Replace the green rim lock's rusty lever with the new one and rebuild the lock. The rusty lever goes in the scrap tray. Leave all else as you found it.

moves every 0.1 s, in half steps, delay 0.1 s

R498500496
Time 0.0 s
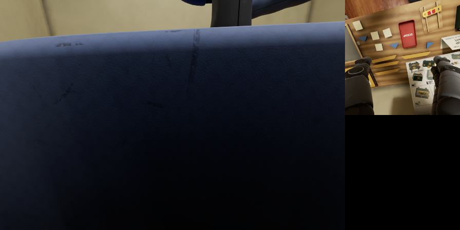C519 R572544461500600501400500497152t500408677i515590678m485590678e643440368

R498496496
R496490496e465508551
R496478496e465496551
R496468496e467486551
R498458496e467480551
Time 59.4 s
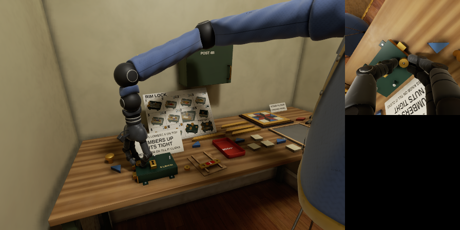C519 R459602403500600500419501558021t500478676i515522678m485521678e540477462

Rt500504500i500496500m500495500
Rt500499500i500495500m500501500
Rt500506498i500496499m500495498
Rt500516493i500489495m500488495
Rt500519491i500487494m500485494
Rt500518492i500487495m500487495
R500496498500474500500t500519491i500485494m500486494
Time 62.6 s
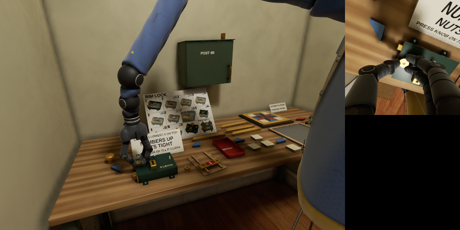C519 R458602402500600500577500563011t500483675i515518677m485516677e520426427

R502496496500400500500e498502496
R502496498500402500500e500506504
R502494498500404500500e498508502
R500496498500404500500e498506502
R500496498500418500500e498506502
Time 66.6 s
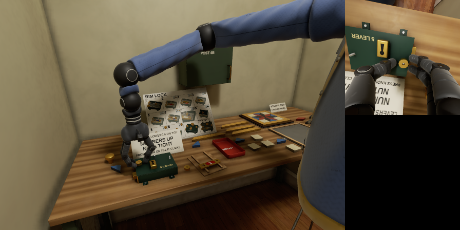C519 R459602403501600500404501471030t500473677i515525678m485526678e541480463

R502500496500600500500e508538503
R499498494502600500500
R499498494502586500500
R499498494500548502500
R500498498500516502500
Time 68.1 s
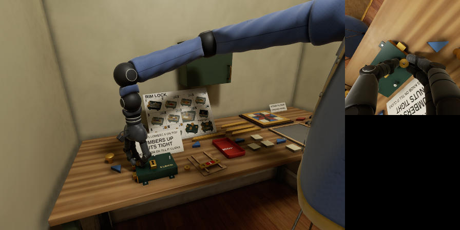C519 R459601402500600500420500560015t500481677i515519679m485519678e542486464

R502496500500400500500t500518493i500488496m500491496
R500496500500398500500t500527487i500480492m500484493e494470497
R500496498500398500500t500527486i500479491m500482492
R498496498500398500500m500481492e489462493
R498494498500398500500t500526487
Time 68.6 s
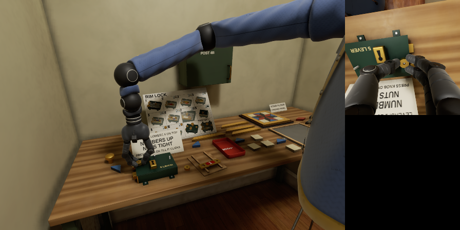C519 R459602403500600500402500482011t500484676i515517678m485517677e541478463

R498494496500400498500
R496494496500398498500e487464489
R498494496500398500500
R497494494500398500500
R497494494500398500500e487462485
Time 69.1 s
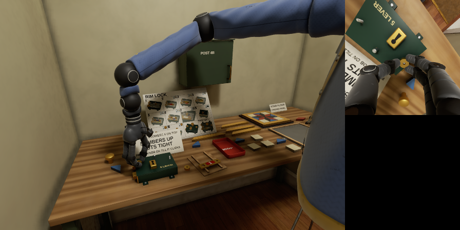C519 R459602404500600500455500411011t500484676i515517677m485517677e538468460

R497494494500396498500
R497494492500394498500e482460480
R499494492500394498500e482458478
R499494492500394500500e484458477
R499494492500394500500e484458475
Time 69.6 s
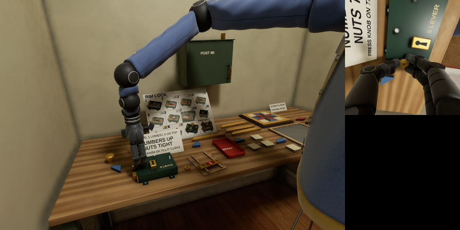C519 R458602404501600500546500411011t500484676i515517677m485517677e534457455

R501494492500394500500e481456472
R501494492500394498500
R501494492500394498500
R501494492500392498500e481460468
R503494494500394500500e481460466
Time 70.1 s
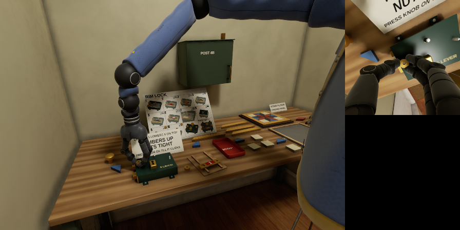C519 R457602403501600500599500487011t500484676i515517677m485517677e529446448

R503494494500394500500
R503494494500394498500e478462460
R504494496500392498500
R504494496500390500500e478460452
R504494496500388500500
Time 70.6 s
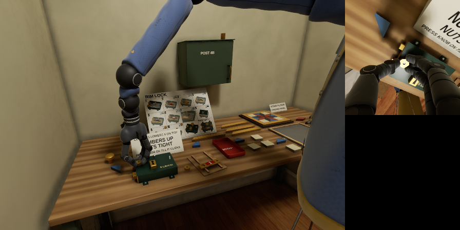C519 R458602402501600500567500574011t500484676i515517677m485517677e524435438

R502494498500390498500
R502494498500396498500
R502494498500400500500
R500494498500426500500e490488479
R498494498500466500500
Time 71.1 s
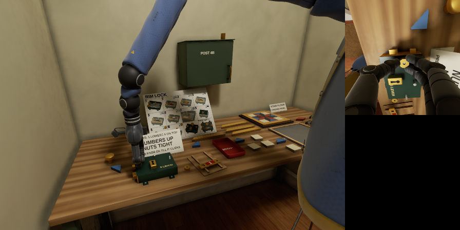C519 R459602402501600500476501597011t500484676i515517677m485517677e519425425

R498494498
hold
Rt500525487i500481492m500483493
Rt500512495i500491497m500492497e501508506
Rt500499500i500500501m500500501e506514518
Rt500498500i500501500m500501500e506520522
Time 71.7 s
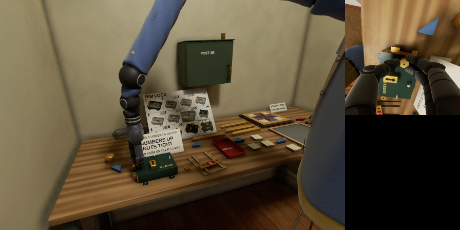C519 R459602402501600500461501592011t500484676i515517678m485517677e519424425

Rt500498500i500502500m500502500e508518523
R498496496500528500500t500497499i500504499m500503499
R498498498502572500500t500492499i500507499m500507499
R498498498502602500500t500492500i500505500m500508500
R500498498500610502500t500495500
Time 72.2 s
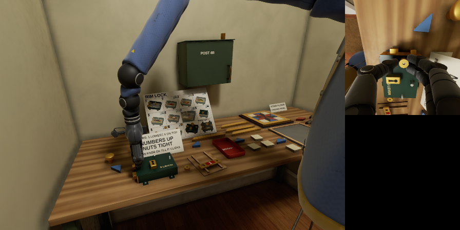C519 R458601402501600500484500599022t500478676i515522678m485522677e522429432

R500500498500610502500m500501500
R500500498500608500500i500501500m500499500
R498498498500606500500e515548537
R498498498502606500500
R500498498502606500500
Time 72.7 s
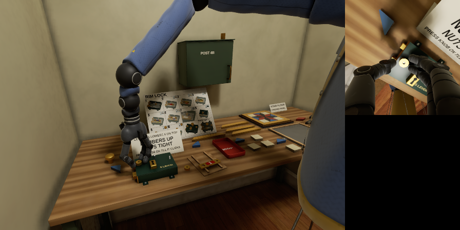C519 R458601402501600499574500568031t500473676i515525678m485526678e528441445

R500500500500606500500e517550533
R500498502500606502500
R500498500502606502500
R502498500502606500500e512546521
R502498498500606500500
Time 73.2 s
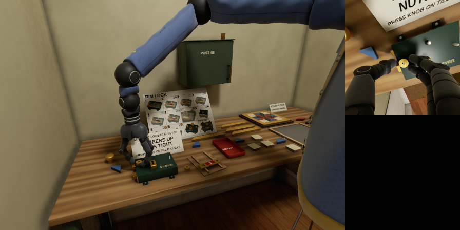C519 R458601403500600500598500478031t500473676i515525678m485526678e532453453

R502498500500606500500
R502500500500606500500e514544519
R502498500502600500500
R502498498502594500500
R502498496500588500500e505524506
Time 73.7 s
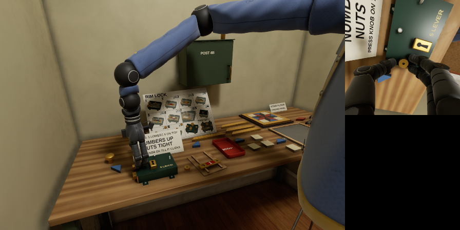C519 R458601404501600500539499408031t500473676i515525678m485526678e536464458

R502498496500592502500
R504496498502598502500e509526509
R504498498500602500500
R502498498500600500500
R502500496500602500500
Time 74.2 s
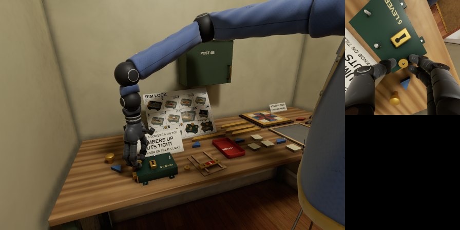C519 R459601404500600500456500410031t500473676i515525678m485526678e539471461

R501498494502600500500e509538505
R502498496502600500500
R501498494500600500500e506534503
R502498496500602502500
R502498496502602502500e504530502
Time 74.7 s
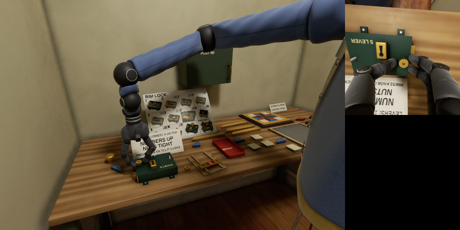C519 R459601403501600500402501481031t500473676i515525678m485526678e541481463

R501502494500600500500
R497496494500598500500
R500496496500564500500
R500498496502526500500
hold
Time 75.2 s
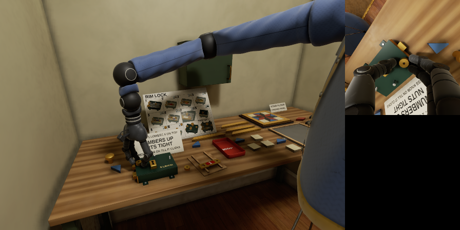C519 R459601402501600499419501559031t500473676i515525678m485526678e543489464

hold
Rt500502500i500497500m500498500e496486498
Rt500504500i500496500m500496500e496478498
Ri500496500
Rt500504500i500496500m500496500
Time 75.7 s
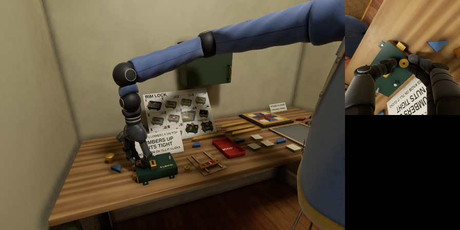C519 R459601403501600500421500561027t500475676i515523678m485524678e542486463

Rt500504500i500496500m500496500
R500498498500494500500t500504500i500496500m500496500
R502498498500458500500t500504500i500501500m500496500
R502498500500422500500t500504500m500496500e498476500
R500496500500402500500t500505498i500495498m500497499
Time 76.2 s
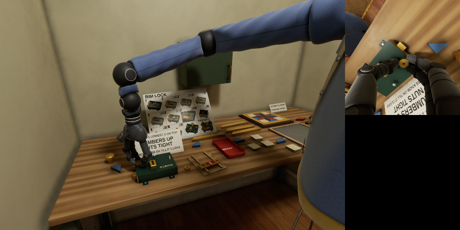C519 R459601403501600500414501551017t500480676i515520678m485519678e542485463

R500496498500400500500t500514494i500486496m500490496e489468495
R500496498500398498500t500523488i500480492m500483492
R498496498500398498500t500524488i500481493m500482492
R498496498500398498500t500524488i500481493m500482492
R498494498498398500500i500482493m500482493e489458489
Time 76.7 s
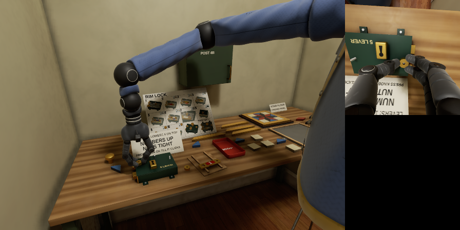C519 R459602403501600500407501464011t500483675i515517677m485516677e540476462

R498494498500398500500
R498494496500398500500m500483493
R498494496500398498500e487468487
R498494496500398498500
R497496494500396500500e482458480
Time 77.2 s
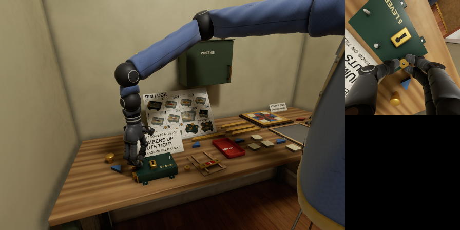C519 R458601404501600500472500404011t500483675i515516677m485516677e537466459

R499494494500394500500
R499494494500394500500
R497494494500396500500e482460476
R499494494500394500500
R499494492500394500500
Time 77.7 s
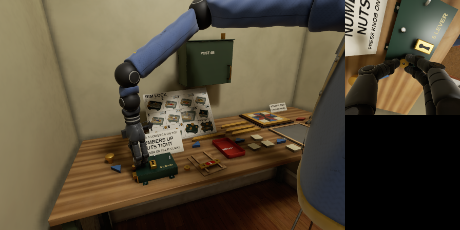C519 R458602404500600500562500422011t500483675i515516677m485516677e533455454

R499494492500394498500e479462470
R499494494500394498500e479456466
R501494494500394500500
R501494494500394500500
R501494494500394500500e481458464
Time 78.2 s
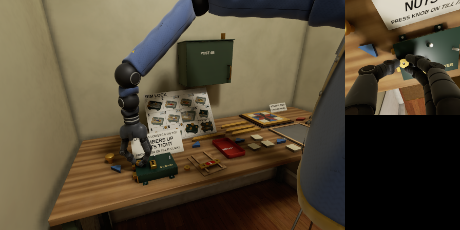C519 R458602403501600500600499506011t500483675i515516677m485516677e528443446

R501494494500392500500
R501494494500390500500
R502494496500390500500e480458454
R502494496500390500500
R502494496500392500500
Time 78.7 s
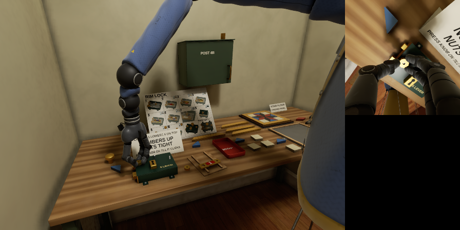C519 R458602402501600500550500587011t500483675i515517677m485516677e523432435

R502494498500396500500
R502494498500400498500
R500494498500428498500e490492481
R498494498500466500500
hold
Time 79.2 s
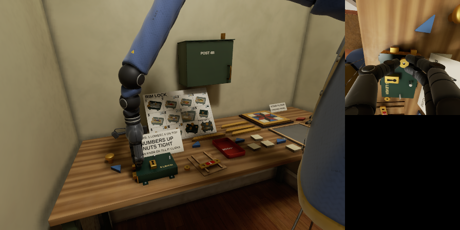C519 R459601402501600500465500594011t500483675i515517677m485516677e519424424

hold
Rt500517492i500487495m500488495e503510512
Rt500505498i500496499m500496499e506516520
Rt500499500i500501500m500501500e508518523
R498494498500508500500t500498500i500502500m500502500e508522525
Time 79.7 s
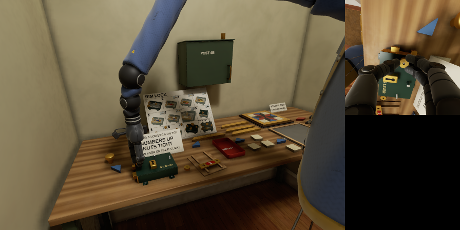C519 R459601402501600500461500592012t500482676i515517678m485517677e520425426

R498496496500544500500t500497500i500503500m500503500
R498498496500586500500t500496500i500505500m500504500
R498500496500606500500t500494500i500506500m500506500e529570574
R500500498500608500500m500505500e543602597
R500500502500606500500i500503500m500504500e540598583
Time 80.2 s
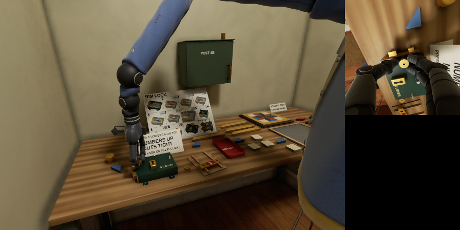C519 R458601402501600500511500599024t500476676i515522678m485523678e524434438

R500498502502606500500m500501500
R498496498502604500500
R499498494502604500500t500499501
R500498498502604502500
R500498500502604502500e514546523
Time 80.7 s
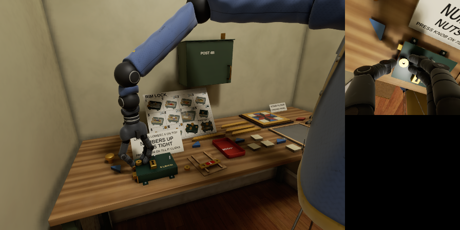C519 R458601403501600500587499549030t500473676i515525678m485526678e532452452

R500500502500604500500
R500498500500604500500e512544517
R502500500500604500500
R502498500502600500500
R502498500502592500500e502522504
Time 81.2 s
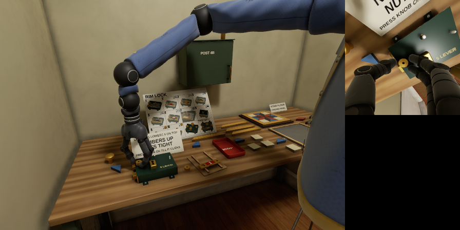C519 R458601403501600499590499457030t500473677i515525678m485526678e536463458

R500498498502590502500
R502498498500596502500e509526509
R504500498500592500500
R502496498500558500500
R502500498
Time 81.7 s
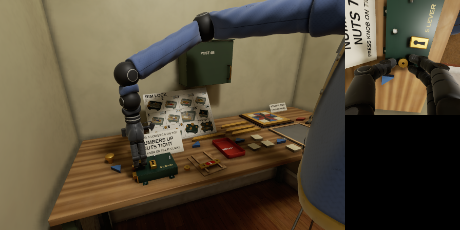C519 R458601404500600500527500404030t500473677i515525678m485526678e538470461

hold
R500498496500500500500
hold
hold
Rt500506500i500496500m500495500
